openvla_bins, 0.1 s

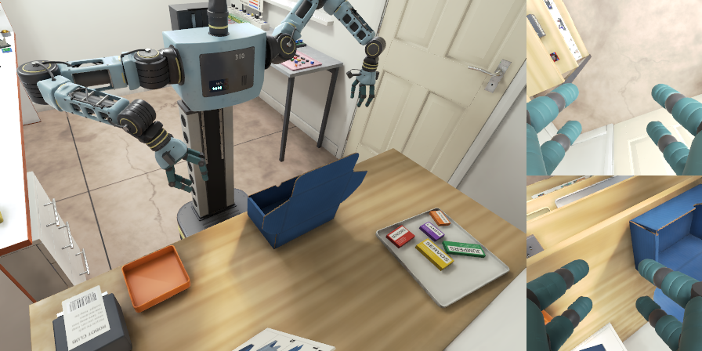R -188 10 824, 52 68 52, 82 -56 -11, 40, tips 19 -28 131, 19 28 131, -19 27 131, -19 -28 131. L 423 -332 1291, -6 75 66, -15 -66 74, 59, tips 19 38 131, 19 -37 131, -19 -38 131, -19 38 131. Base. Camera 1513, 5 -75 -66

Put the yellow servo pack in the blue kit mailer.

128 128 128 128 128 128 91 128 128 128 128 128 128 128 128 128 128 128 128 128 128 128 128 128 128 136 128 128 128 128 128 128 128 128 128 128 128 128 127 129 127
